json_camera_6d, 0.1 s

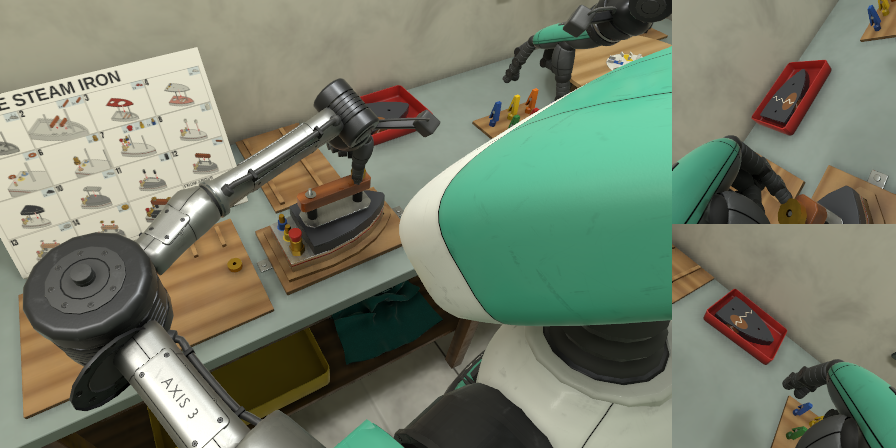R 329 -217 738, 2 66 75, -45 -66 59, 96, tips 15 -12 123, 24 106 124, 6 106 125, -10 40 66, -21 39 59. L 37 -91 756, 1 63 78, -7 78 -63, 9, tips 16 -29 123, 16 -63 125, 6 -44 64, -10 -40 57, -21 -40 52. Base. Camera 655, -2 -67 -75
{"right": {"position": [0.329, -0.217, 0.738], "rotation": [-0.891, 0.351, -0.287, -0.453, -0.664, 0.595], "gripper": 0.096, "thumb": [0.015, -0.012, 0.123], "index": [0.024, 0.106, 0.124], "middle": [0.006, 0.106, 0.125], "ring": [-0.010, 0.040, 0.066], "little": [-0.021, 0.039, 0.059]}, "left": {"position": [0.037, -0.091, 0.756], "rotation": [0.997, 0.050, -0.053, -0.072, 0.776, -0.627], "gripper": 0.009, "thumb": [0.016, -0.029, 0.123], "index": [0.016, -0.063, 0.125], "middle": [0.006, -0.044, 0.064], "ring": [-0.010, -0.040, 0.057], "little": [-0.021, -0.040, 0.052]}, "base": [0.000, 0.000, 0.000]}

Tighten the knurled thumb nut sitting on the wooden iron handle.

{"right": {"position": [0.330, -0.217, 0.738], "rotation": [-0.891, 0.352, -0.286, -0.453, -0.664, 0.595], "gripper": 0.096, "thumb": [0.015, -0.013, 0.123], "index": [0.024, 0.106, 0.124], "middle": [0.006, 0.107, 0.125], "ring": [-0.010, 0.040, 0.066], "little": [-0.021, 0.039, 0.059]}, "left": {"position": [0.037, -0.091, 0.757], "rotation": [0.877, 0.351, -0.329, -0.479, 0.693, -0.538], "gripper": 0.000, "thumb": [0.016, -0.043, 0.119], "index": [0.018, -0.049, 0.120], "middle": [0.006, -0.045, 0.063], "ring": [-0.010, -0.042, 0.056], "little": [-0.021, -0.040, 0.052]}, "base": [0.000, 0.000, 0.000]}
